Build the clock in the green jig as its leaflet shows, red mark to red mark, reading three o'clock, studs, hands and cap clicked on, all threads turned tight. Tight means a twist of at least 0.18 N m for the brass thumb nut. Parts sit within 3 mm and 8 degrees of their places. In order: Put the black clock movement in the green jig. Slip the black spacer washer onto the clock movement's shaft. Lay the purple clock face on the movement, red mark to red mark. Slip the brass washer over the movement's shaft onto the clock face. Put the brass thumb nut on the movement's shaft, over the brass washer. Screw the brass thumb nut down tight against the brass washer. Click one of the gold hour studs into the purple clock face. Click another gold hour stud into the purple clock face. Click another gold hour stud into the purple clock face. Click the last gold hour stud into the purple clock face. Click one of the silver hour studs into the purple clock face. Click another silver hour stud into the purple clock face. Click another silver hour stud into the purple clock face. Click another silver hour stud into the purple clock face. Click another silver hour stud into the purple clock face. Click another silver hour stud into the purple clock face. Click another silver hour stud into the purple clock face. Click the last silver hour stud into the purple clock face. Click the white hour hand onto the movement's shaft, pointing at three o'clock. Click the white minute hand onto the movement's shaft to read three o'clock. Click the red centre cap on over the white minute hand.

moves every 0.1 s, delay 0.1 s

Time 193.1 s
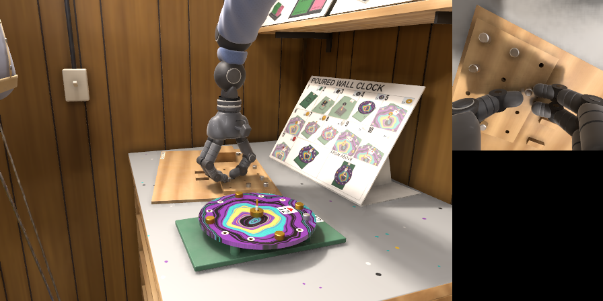C516 R504581468498600499413497450010t500483659i515516660m485516660e528447375

Rt500504500i500495500m500495500
Rt500499500i500499500m500495500
Rm500495500
Rt500501499i500498499m500500499
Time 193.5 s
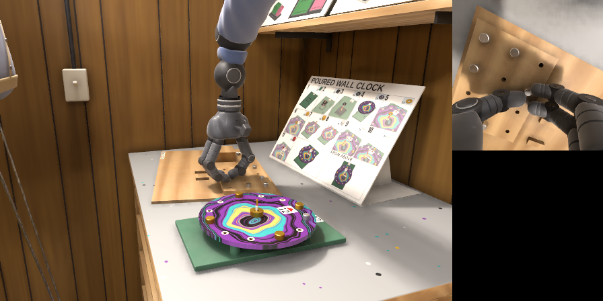C516 R504580468498600499413497450004t500486659i515514661m485510660e528447375

Rt500503498i500497498m500500498
R499499501t500504498i500496498m500499499
Rm500499499
R499496501
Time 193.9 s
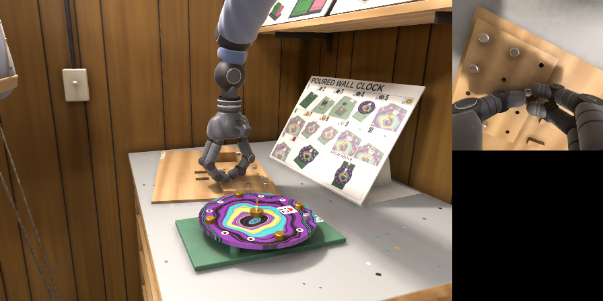C516 R504581468498600499413497450003t500486659i515514660m485509659e528447375

R499490500t500504498m500499500
R501484496500501500500
R504479488500503500500
R509478475500506500500
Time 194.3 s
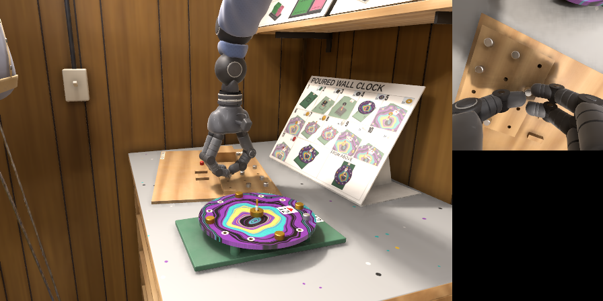C516 R505576466498600499413497451002t500486659i515514661m485508659e528444373

R516479460500510500500e500484454
R520482450500512501500e498484443
R523485445500513501500
R524489442499514500500
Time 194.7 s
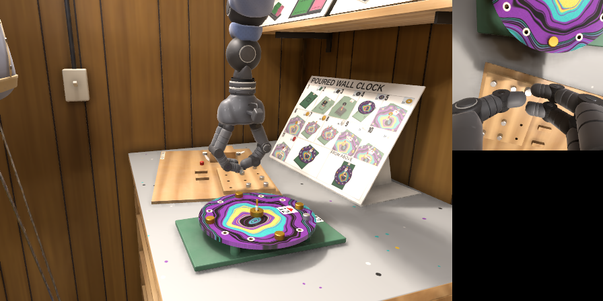C516 R513567448497600500406497465002t500486659i515514661m485508659e527437354

R524492442499514500500
R524494443499514500500e486497442
R524495442499514500500e483497442
R523497443499513500500e482497446
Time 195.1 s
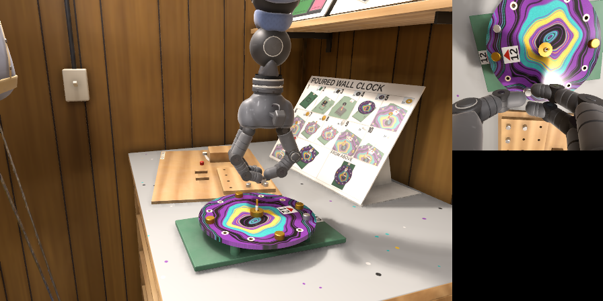C516 R524565422497600500401497486002t500486659i515514661m485508659e522435326

R522499446500513500500e481501452
R520502453500512500500e482503458
R515505461499509500500e486504470
R511504474499506499500
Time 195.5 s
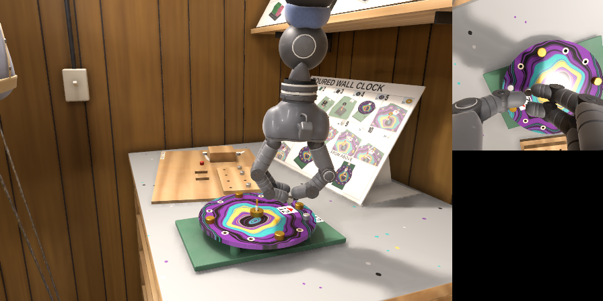C516 R533566399497600501400497505002t500486659i515514661m485508659e514435304

R506506485499504499500
R502507492499502500500
R501505497
R499503499
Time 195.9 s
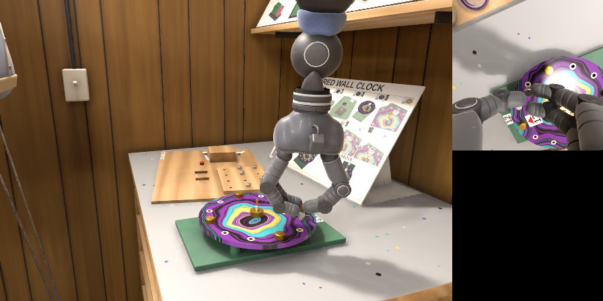C516 R536569393497600501401497510002t500486659i515514661m485508659e511436298

hold
hold
hold
R498504501
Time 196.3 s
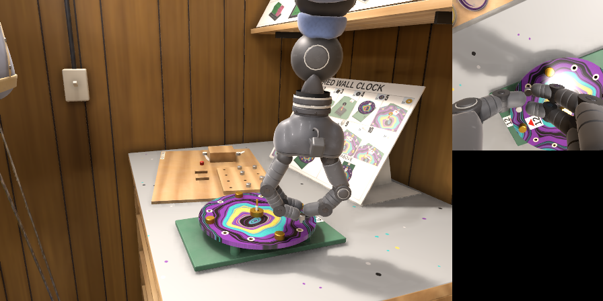C516 R536569392497600500401497510002t500486659i515514661m485508659e511437298

R498508502
R498508502
R499504501
R499502500
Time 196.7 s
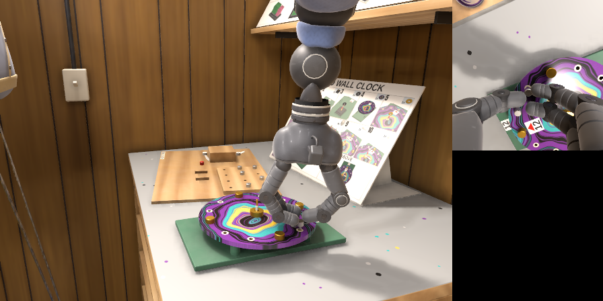C516 R536573393497600500401497510002t500486659i515514661m485508659e512439299

R499501501
R498500501
hold
hold
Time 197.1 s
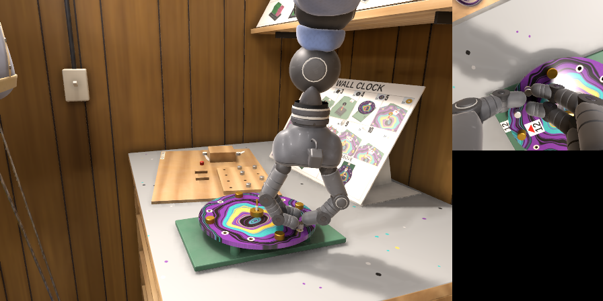C516 R536574393497600500401497510002t500486659i515514661m485508659e512439299

hold
R499500500t500506497i500493497m500498499
R499502500t500509495i500490495m500496498
Rm500496497
R498499500t500510494i500489494m500496498
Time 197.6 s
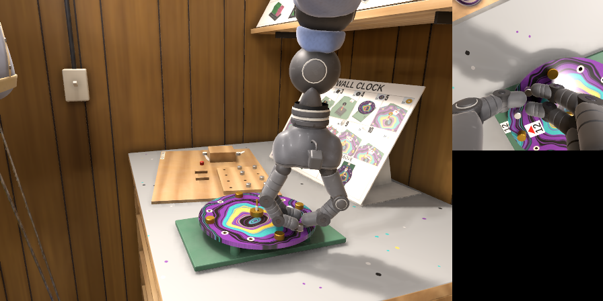C516 R536574392497600500401497510001t500487659i515514661m485506658e512440299

R497501500i500488494
R497502500
R498504500
R498505500
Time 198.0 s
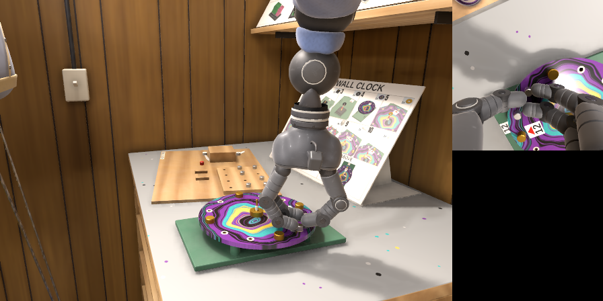C516 R536575392497600500401497510000t500487659i515514661m485503656e512440299

R497507500
R497508500
Ri500489495
hold
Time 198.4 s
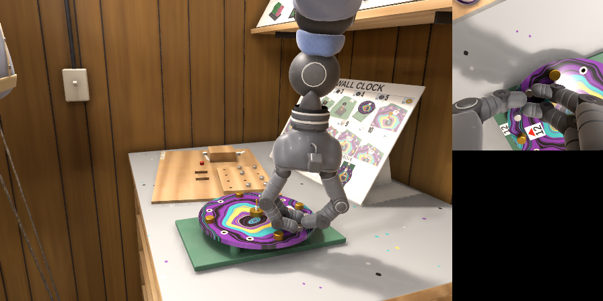C516 R536575392497600500401497510000t500487658i515515660m485503656e512441299

hold
R497503500t500505498i500494498
R497501500t500500501i500499500
R497498500t500498500i500501500m500502500
R497496500t500497500i500503500m500503500
Rt500496499i500505500m500505500
R499496501t500494500i500505500m500511501
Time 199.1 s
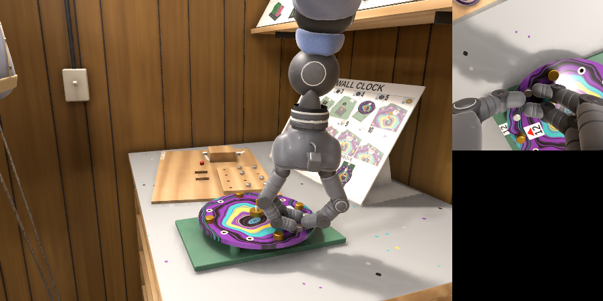C516 R536575392497600500401497510003t500485658i515516661m485504656e512441299

R499493501t500496501i500501500m500511503
R499488504500501500500t500498501m500509503
R496485513500502500500e503494506
R493485524500504500500m500503502e508493516
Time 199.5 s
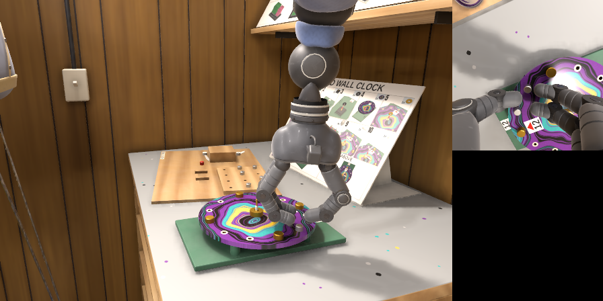C516 R535572393497600501401497511014t500480659i515519660m485516659e511439299

R491487539500506500500m500502501e514495529
R489489551500507500500
R487493557499508500500
R486494558500509500500
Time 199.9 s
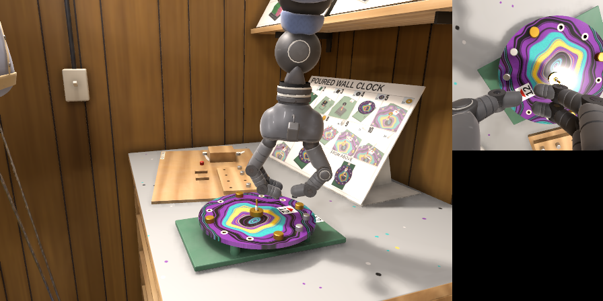C516 R531567412497600501402497521015t500480659i515518660m485518660e517437311

R485496559500509500500e515505550
R485498559500509500500e514505554
R486499560500509500500e512509553
R486500561501508500500e510509552
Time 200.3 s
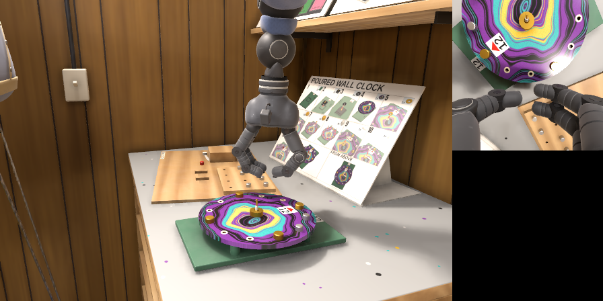C516 R526566438497600501406497534015t500480659i515518660m485518660e525439334

R484504560501508500500e507511553
R485504559500509500500e505512556
R485507559500509500500e502516556
R486507559501509499500e499514553
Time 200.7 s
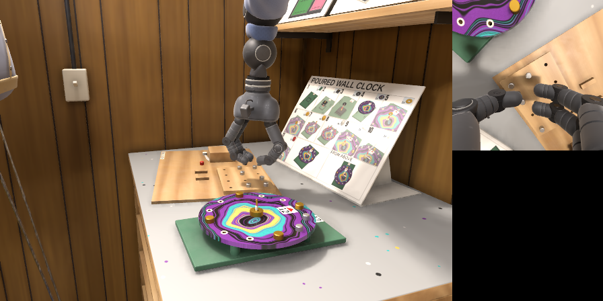C516 R520568464497600501412497547015t500480659i515518660m485518660e528443360

R487509554501508499500e497515551
R488512548501507499500e495516544
R490515537501506499500
R493515525501504499500
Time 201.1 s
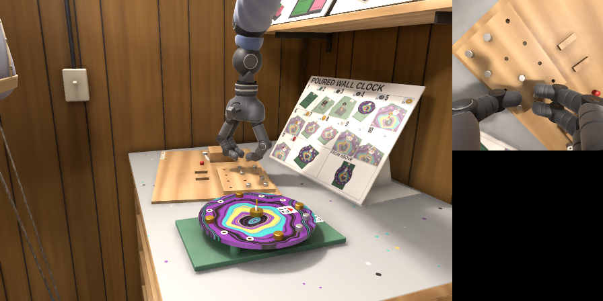C516 R515573487497600501418497557015t500480659i515518660m485518660e527449383

R497514513
R499511504
R499508500500500500500
R498505500
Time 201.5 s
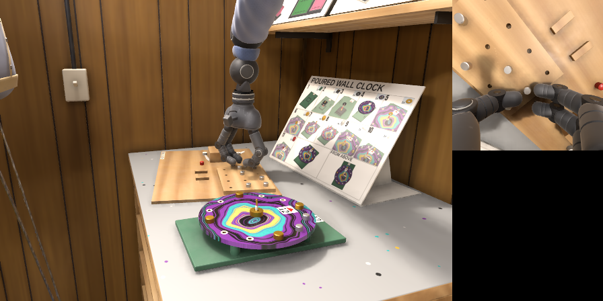C516 R514580492498600502419497559015t500480659i515518660m485518660e525454390

hold
R499500501
hold
hold
hold
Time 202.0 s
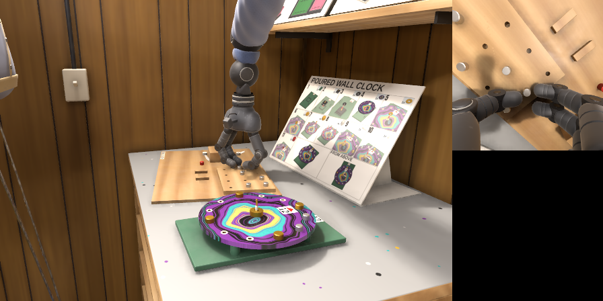C516 R514581492498600502419497559015t500480659i515518660m485518660e525455391

hold
hold
R499499500
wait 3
Rt500505500i500495500m500495500
hold
Rt500505500i500494500m500495500
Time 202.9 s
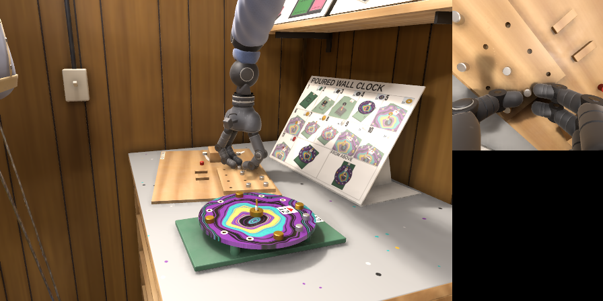C516 R514581492498600502419497559011t500483659i515516661m485516660e525455390

Rt500504500i500494500m500495500
Rt500503500i500494500m500495500
Rt500499500i500499499m500495500
Rt500501499i500497498m500500499
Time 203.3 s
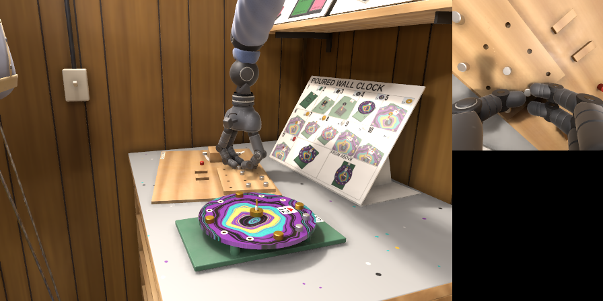C516 R514580492498600502419497559003t500485660i515513662m485510660e525455390

Rt500503497i500496497m500500499
Rt500504498m500500499
Rt500504498
R498496500i500495498
